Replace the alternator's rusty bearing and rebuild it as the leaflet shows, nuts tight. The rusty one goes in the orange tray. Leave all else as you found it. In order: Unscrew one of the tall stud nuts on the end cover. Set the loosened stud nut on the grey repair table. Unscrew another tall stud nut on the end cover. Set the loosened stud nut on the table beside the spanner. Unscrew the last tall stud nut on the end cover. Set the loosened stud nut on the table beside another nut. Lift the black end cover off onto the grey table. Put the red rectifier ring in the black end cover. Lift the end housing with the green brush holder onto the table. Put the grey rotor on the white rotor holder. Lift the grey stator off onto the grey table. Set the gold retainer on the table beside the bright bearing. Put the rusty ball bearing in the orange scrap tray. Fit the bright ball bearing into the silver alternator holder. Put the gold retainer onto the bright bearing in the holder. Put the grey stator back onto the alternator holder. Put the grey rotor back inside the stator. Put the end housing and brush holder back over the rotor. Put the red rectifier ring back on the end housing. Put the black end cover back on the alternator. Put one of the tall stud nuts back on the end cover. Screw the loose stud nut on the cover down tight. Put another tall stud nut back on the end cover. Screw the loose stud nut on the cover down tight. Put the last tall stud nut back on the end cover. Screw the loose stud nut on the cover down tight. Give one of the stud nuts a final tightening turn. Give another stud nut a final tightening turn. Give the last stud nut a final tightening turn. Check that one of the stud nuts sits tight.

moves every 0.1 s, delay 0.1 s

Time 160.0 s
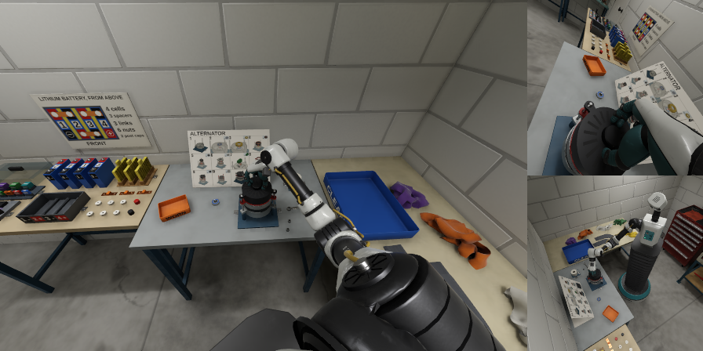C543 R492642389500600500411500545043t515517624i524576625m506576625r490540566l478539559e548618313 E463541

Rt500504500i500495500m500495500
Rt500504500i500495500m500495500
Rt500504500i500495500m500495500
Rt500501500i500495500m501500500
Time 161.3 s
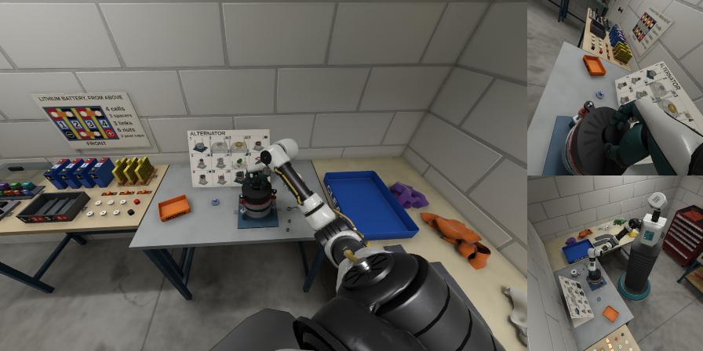C543 R492642389500600500411500545030t515524624i524569625m507569625r490540560l479540554e548618313 E463541

R500496499r500501497l500501498
R500488499
R500479499
R499472498m499486495r500501499l500501498
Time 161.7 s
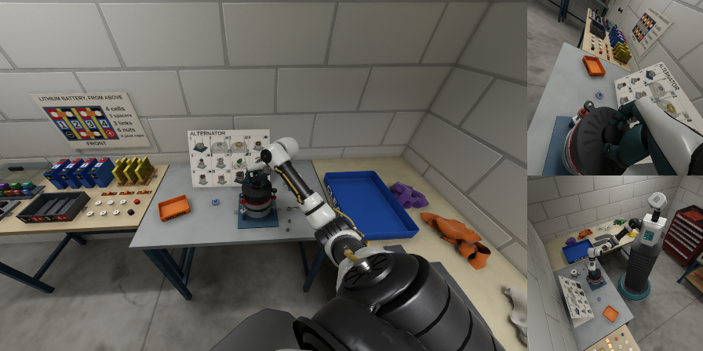C543 R492638389500600500411500545030t516524624i524569625m507569625r490541557l478541552e548617314 E463541

R498469498
R495466497
R489466493r499501499
R475470486500498500500
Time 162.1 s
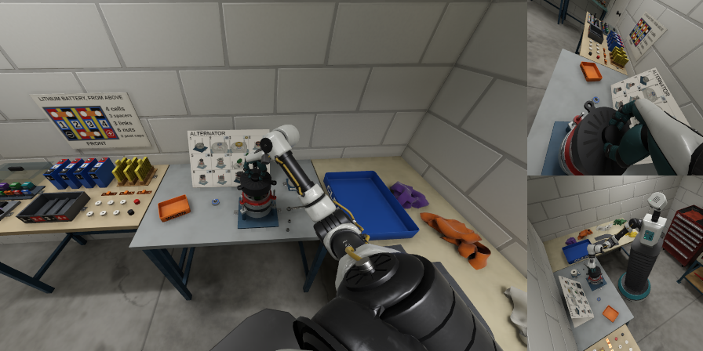C543 R490626388500600500411500545030t516524624i524569625m506569625r490542556l478542551e546614317 E463541

R462477480500497500500
R452490475500496500500
R450502474500496499500
R451512475500496499500
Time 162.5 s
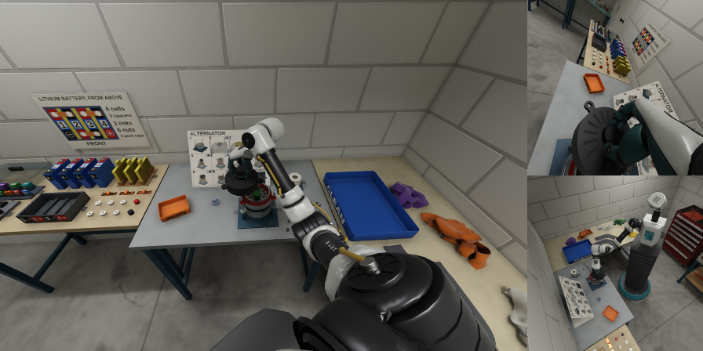C543 R473622380500600500409500540030t516524624i524569625m506569625r490542556l478542551e527618315 E463541

R454519476500496500500
R459528478500495500500
R463535480500495500500
R468541483500496500500
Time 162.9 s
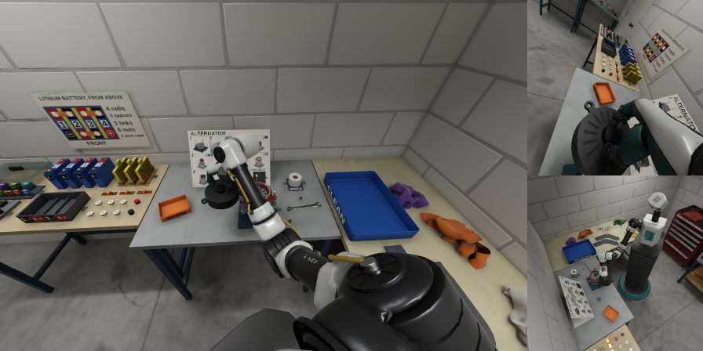C543 R456633372500600500406500535030t516524624i524569625m506569625r490542556l478542551e510623304 E463541

R474546486500496500500
R482549490500496500500
R488552493
R494552496501499501500
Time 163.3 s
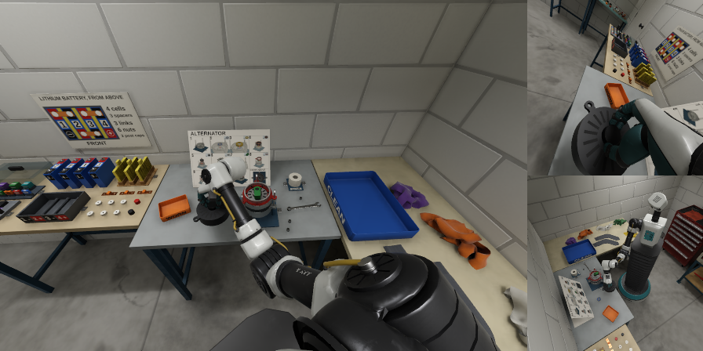C543 R448654368501600499405501530030t516524624i524569625m506569625r490542556l478542551e506627296 E463541

R498549497501499501500
R500537498
R501526499
R500517499
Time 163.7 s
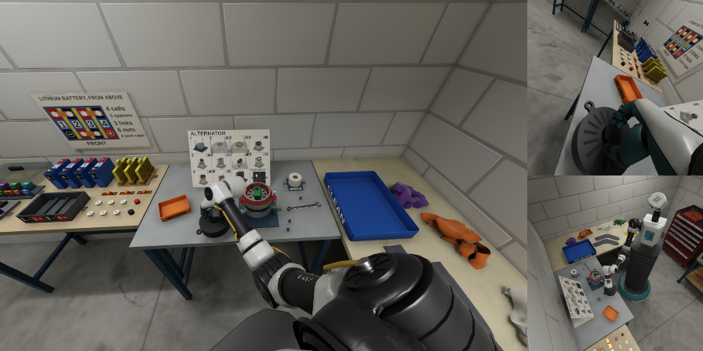C543 R447670367500600500404500529030t516524624i524569625m506569625r490542556l478542551e508629293 E463541

R500511499
R500505499
hold
hold
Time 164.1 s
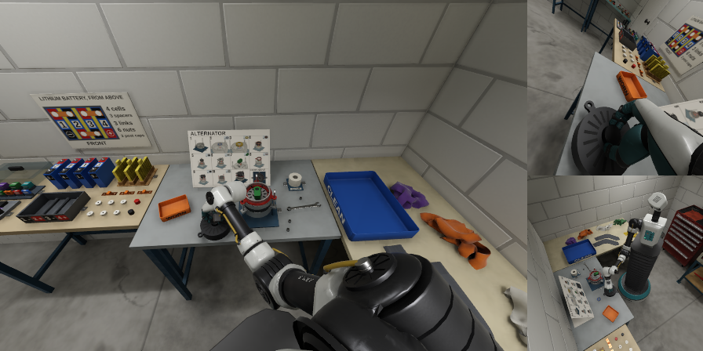C543 R447674367500600500404500529030t516524624i524569625m506569625r490542556l478542551e508629293 E463541

Rt501519495i498489498m500490497
Rt500506499i500497499m500497499
Rt500499500i500501500m500501500
Rt500497500i500504500m500503500
Rt500495500i500505500m500505500
Rt500493500i500508500m500508500r500498503l500499501
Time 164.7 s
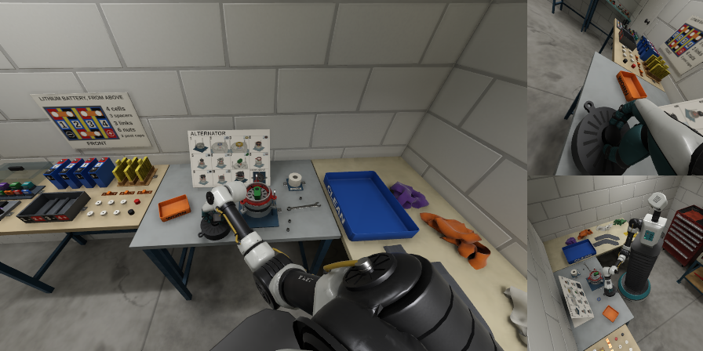C543 R447674367500600500404500529037t515521624i524573625m506572625r490542556l478542551e508629293 E463541

Ri500505500m500505500r500498506l501498505
Rt500495500l500498504
R500496498t500509500i500492500m500492500r500500507l501498507
R500488498t500513500i500488500m500488500
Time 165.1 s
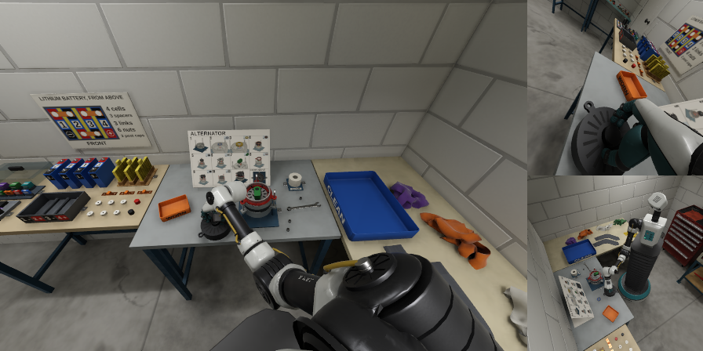C543 R447674367500600500404500529044t515516624i524576625m506576625r490540563l478539556e508630293 E463541

R501477500t500513500i500488500m500489500
R505465504500501499500t500511498i499495499m500496499
R511457509500503499500t501515496i499493498m500493498r500500498l500501498
R518455515499504498500t501514496i499493498m500493498r500500497
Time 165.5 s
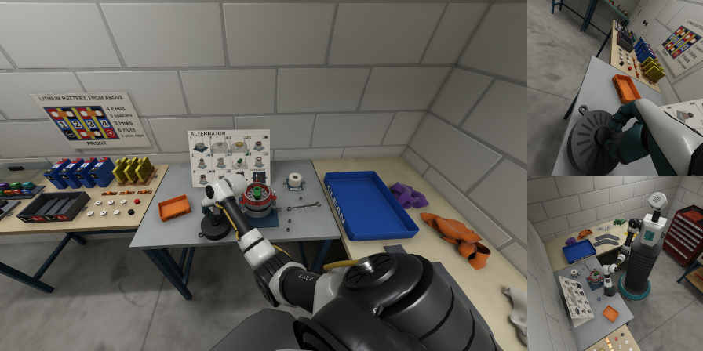C543 R450662369501600500405501531016t516533623i524564625m506565624r490540565l479539559e509629295 E463541

R526457521499505498500t500504499i500497499m500497499r501500500l501500500
R531462526499505498500t501515494i499491497m500492496r500500499l501500499
R534467528499505498500t499489504i501505502m500504502r500500502l500500502
R536472530499505498500
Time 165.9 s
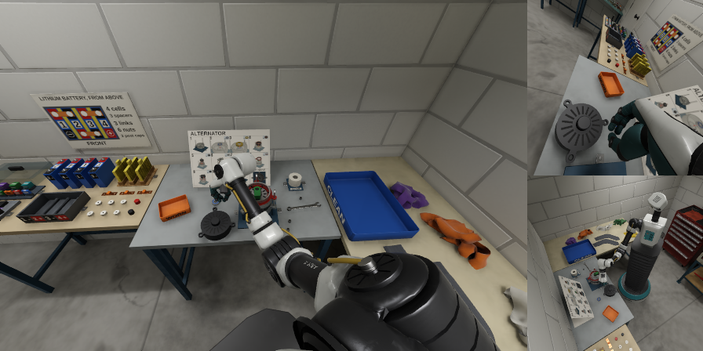C543 R461647379503600499407504537000t516544620i523557623m506558622r490540564l479539558e515624306 E463541

R537478531499506498500r500500502
R536487530499505498500
R533497527500504498500t500498500
R525510520500503499500
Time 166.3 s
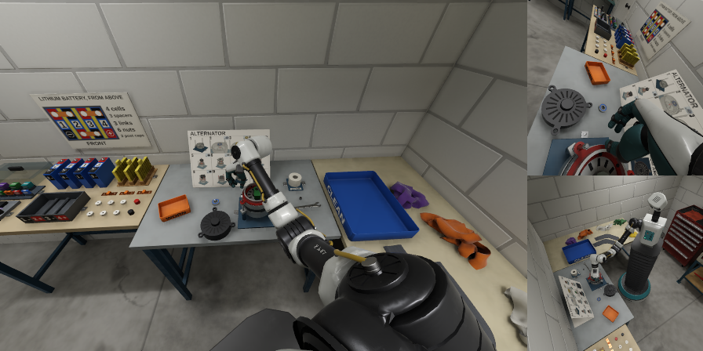C543 R476642392506600497410507543019t515530625i524564625m506564625r490540566l478539560e524617315 E463541

R515520511
R506522504500501499500
R501517500
R499509498
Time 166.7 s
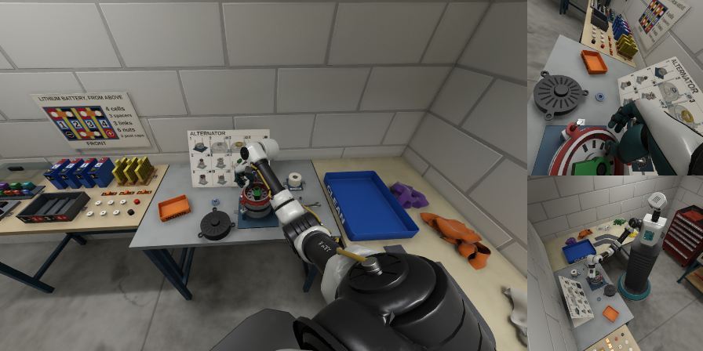C543 R480650395507600496411508545020t515529625i524564625m506564625r490540566l478539560e526617316 E463541

R500502498
hold
Rt500506500i500495500m500495500
hold
Ri499494500m500495500
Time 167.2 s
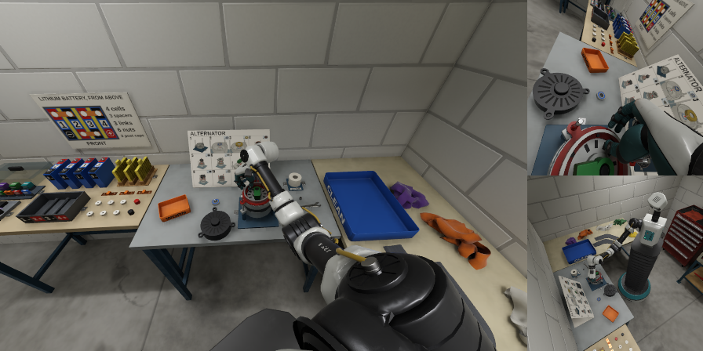C543 R480651395507600497411508545015t515532625i524562626m506562625r490540566l478539560e526618315 E463541

Rt500505500i499494500m500495500
Rt500505500i500494500m500495500
Rt500505500i500494500m500495500
Rt500505500i500499500m500495500
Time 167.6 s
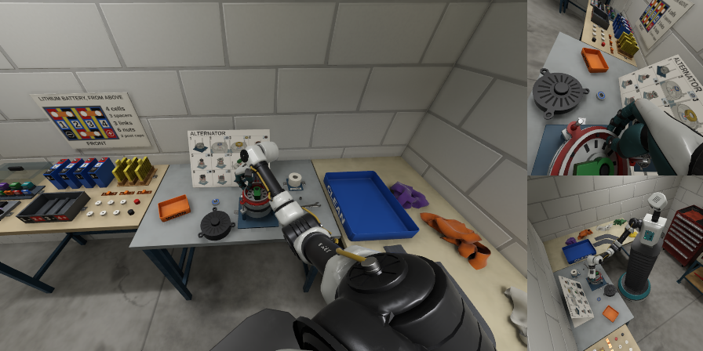C543 R480651395507600497411508545002t515538625i524556626m506556625r490540566l478539560e526618315 E463541

Rt501511496i498493497m500495497
Rt503530485i496484493m499487492r500500497l501500498
Rt507544470i494476487m498479485
Rt508546467i494474486m498477485r500500497l501500497
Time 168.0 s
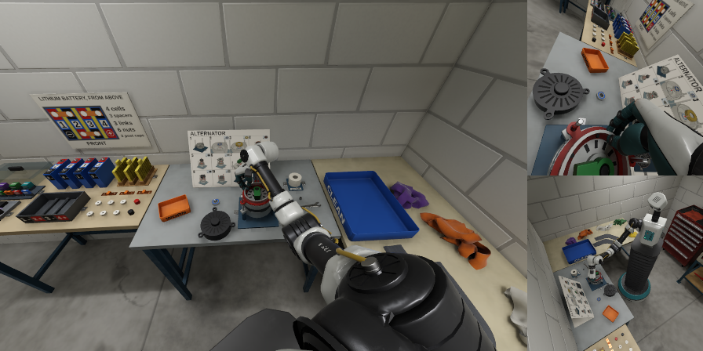C543 R480651395507600497411508545000t515541624i523554626m506554625r490540564l479539559e526618315 E463541

Rt508546467i493473485m498477485r500500497
Rl500500498
Rr500500497l500500498
Rr500500497l500500498
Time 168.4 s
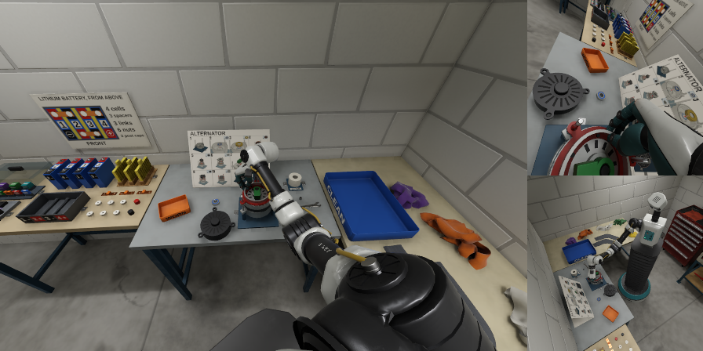C543 R480651395507600497411507545000t515542624i524553625m506553624r490540561l479539556e526618315 E463541

hold
R500492498r500501497l500501498
R500483498
R500474499
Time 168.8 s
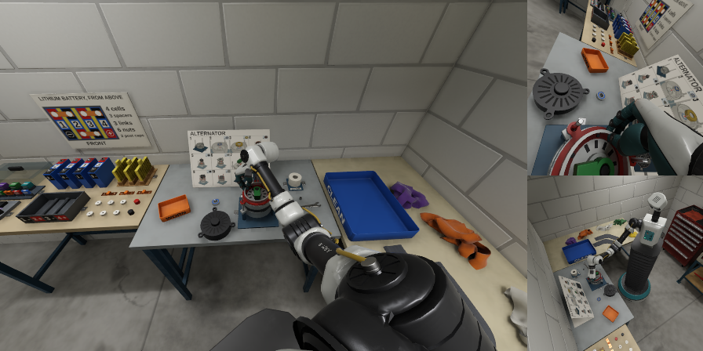C543 R480650395507600497411507545000t515541624i524553625m506553624r490541558l479540553e527617316 E463541

R499470499r500501499l500501498
R499468498500500500500
R500467498
R496466496r499501499
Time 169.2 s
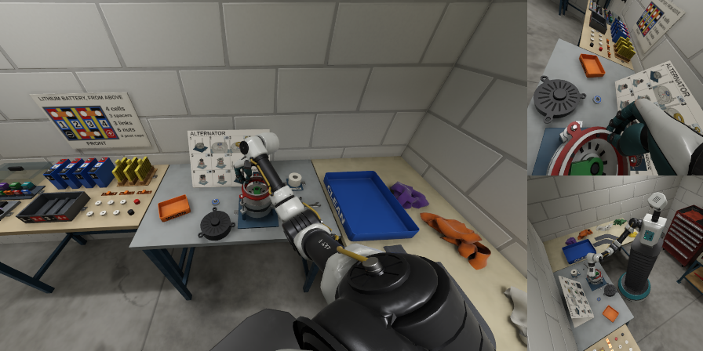C543 R480639395506600497411507545000t515541624i524553625m506553624r490542557l478541551e526615318 E463541

R489465493500499500500
R476471487500498500500
R462480479500497499500
R452492474500496499500
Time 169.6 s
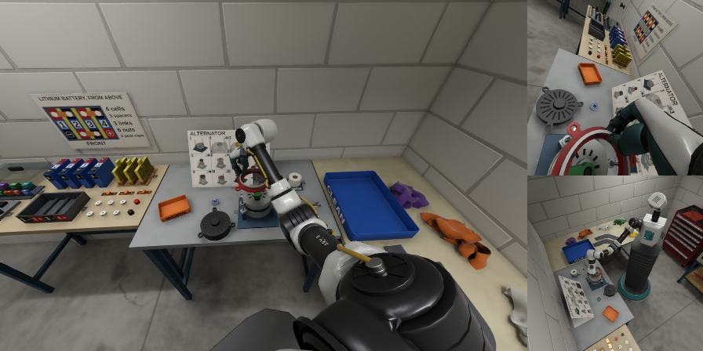C543 R474627392506600497410507544000t515541624i524553625m506553624r490542556l478541551e518613319 E463541

R449503472500496500500
R452514473500496500500
R455522474499496499500
R458529476500496499500
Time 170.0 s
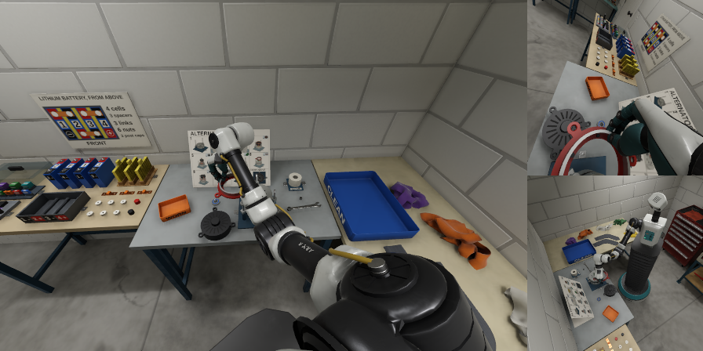C543 R454630382506600498408507539000t515541624i524553625m506553624r490542556l478541551e503615310 E463541

R461535478500495500500
R466541481500495500500
R472545485500496500500
R480548488500497500500
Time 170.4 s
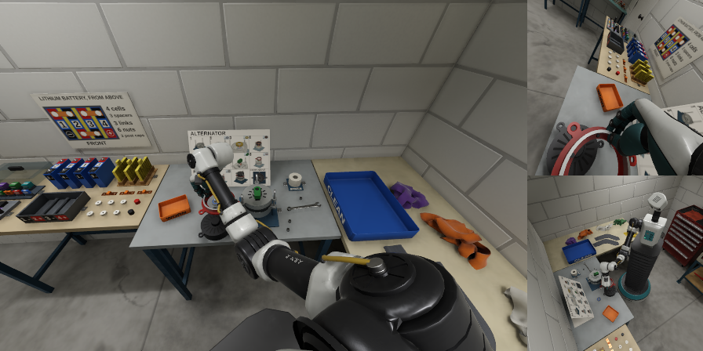C543 R439646374507600497406508532000t515541624i524553625m506553624r490542556l478541551e495617302 E463541

R487549491501497500500
R493544495
R497534497500499500500
R500523498
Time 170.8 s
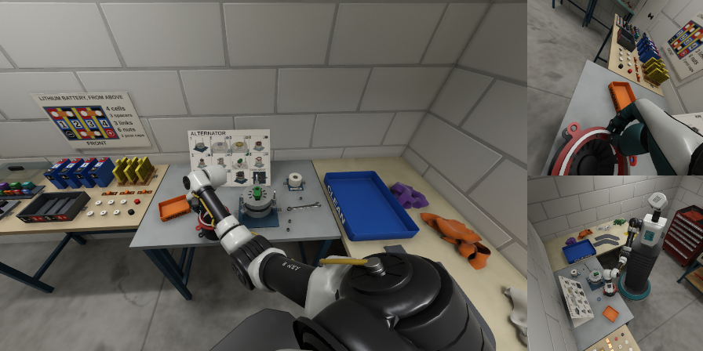C543 R434666371507600498405507529000t515541624i524553625m506553624r490542556l478541551e494619299 E463541

R500515499
R500508499
R500502499
hold
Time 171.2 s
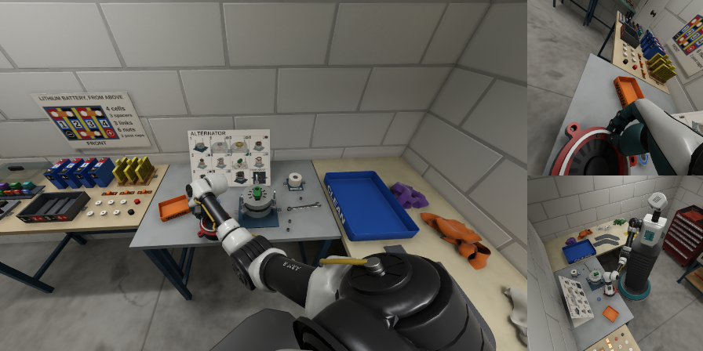C543 R434672371507600498405507529000t515541624i524553625m506553624r490542556l478541551e494619299 E463541

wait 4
R500498499
hold
hold
Rt505535480i495481490m499484490
Rt501511496i498494498m500495498
Rt500499500i500501500m500501500
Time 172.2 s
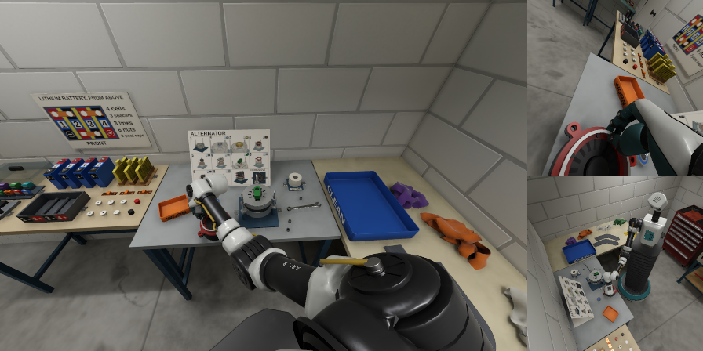C543 R434672371507600498405507529000t515541624i523554626m505553625r490542556l478541551e494619299 E463541

Rt501497500i501503500m501503500
Rt500495500i501505500m500505500
Rt500490499i500510499m500511500r500498503l501498503
Rt500491500i500508500m500508501r500498506l501498505
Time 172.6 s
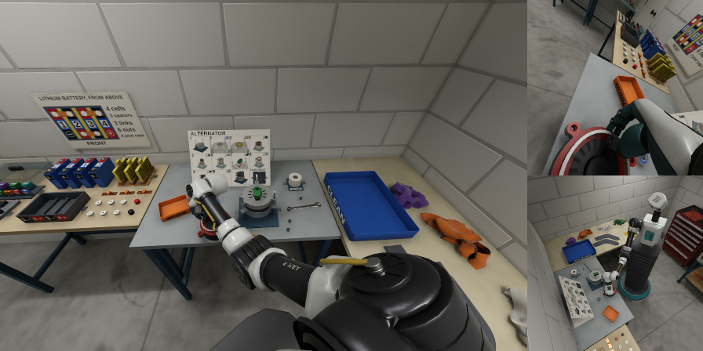C543 R434672371507600498405508529010t515535624i524559625m506560625r490542557l478541551e494619299 E463541

Rt500495500i500504500m500504500r500498505l500499504
R500496499l500500502
R500488499t500501500m500499500r500500502l500500502
R501478499t500493500i499507500m500507500
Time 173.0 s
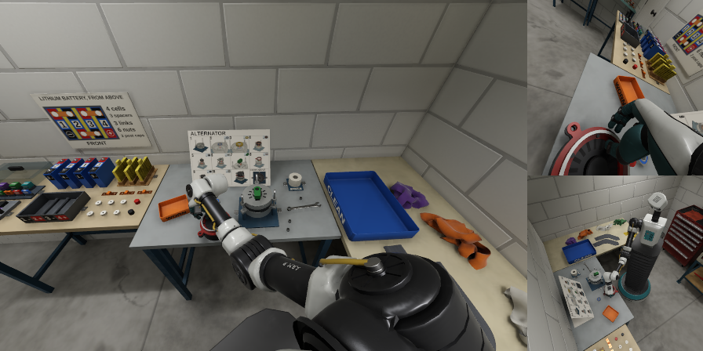C543 R434670371507600498405507529019t515530624i524564625m506564625r490540562l478539556e494619299 E463541

R506465500501500501500t500483500i499518500m500518500r500500502
R513457502r500500502l501500502
R522455505i500510500r500500502
R530457508500500501500t500496500m500503500r500500502
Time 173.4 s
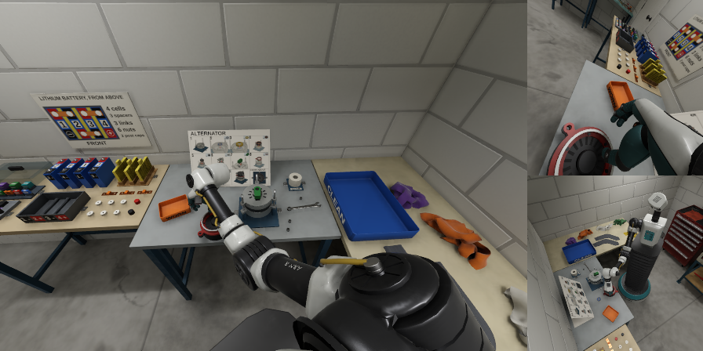C543 R439656373506600499405506529052t515514624i523581626m506581625r490540564l479539558e497620300 E463541

R537460510l500500501
R541466511500500501500r500500501l500500501
R544471512500500501500
R546476513500500502500
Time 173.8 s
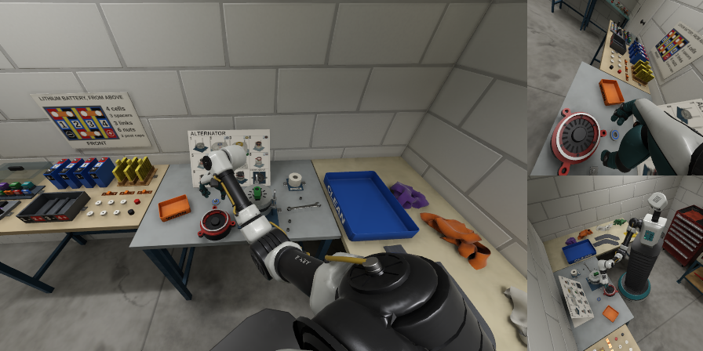C543 R455642378504600499405504529054t515512624i524581626m506581625r490540566l478539559e509621307 E463541

R549480514
R550485514500500501500
R551492514500500501500
R550499514500500502500
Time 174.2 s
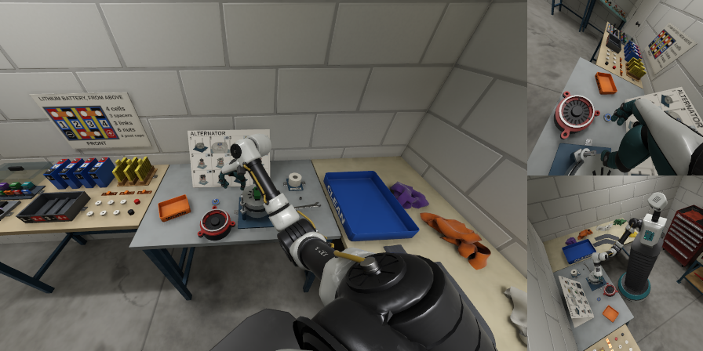C543 R475636384502600500404502529054t515512624i524581626m506581625r490540566l478539559e529619314 E463541

R546510512
R540521511501500501500
R526529507
R514532503
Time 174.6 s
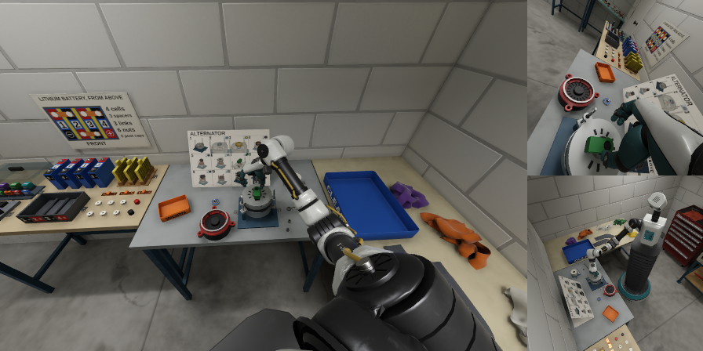C543 R490644389500600500404500529054t515512624i524581626m506581625r490540566l478539559e545617315 E463541

R504527500
R501519499500500500500
R500509499
hold
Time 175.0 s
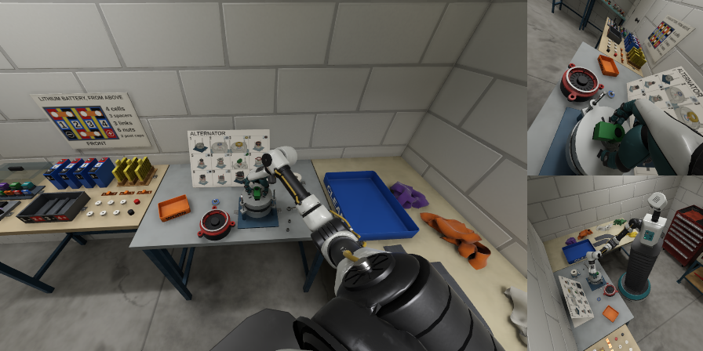C543 R492653389500600500404500529054t515512624i524581626m506581625r490540566l478539559e546619313 E463541

hold
Rt500505500i500495500m500495500
hold
Rt500505500m500495500
Rt500504500i500494500m500495500
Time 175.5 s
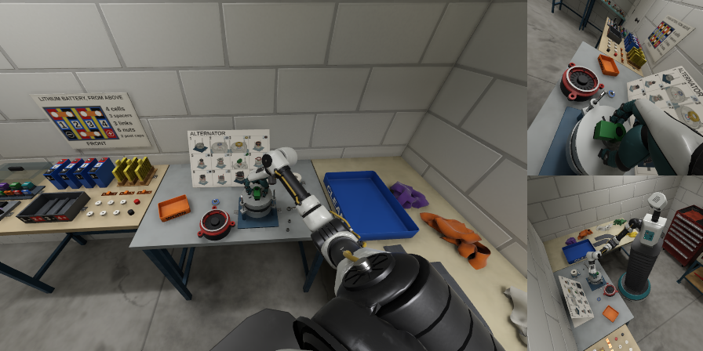C543 R492653389500600500404500529046t515516624i524577626m506577625r490540566l478539559e546619313 E463541

Rt500504500m500495500
Ri500494500m500495500
Rt500503500i500499500m501500500
Rt500504500m500501500
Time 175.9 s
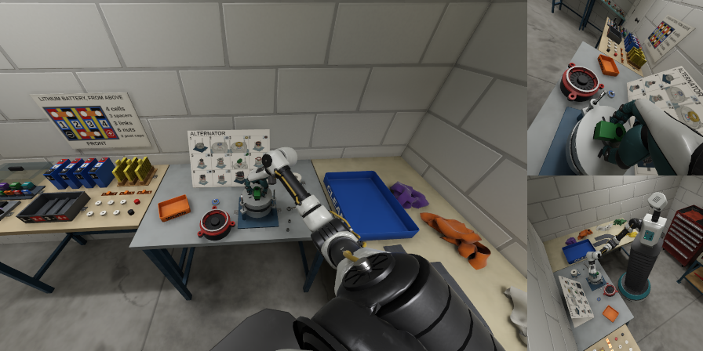C543 R492653389500600500404500529038t515520624i524573626m507573625r490540566l478539559e546619313 E463541

Rt500508499i499495499m500496499
Rt501520495i499487497m499489497r500500497l501500498
Rt503532489i498481495m499483494
Rt503533489i498481495m499483494r500500497l501500497
Rt504534488i498480495m500483494r500500497l501500497
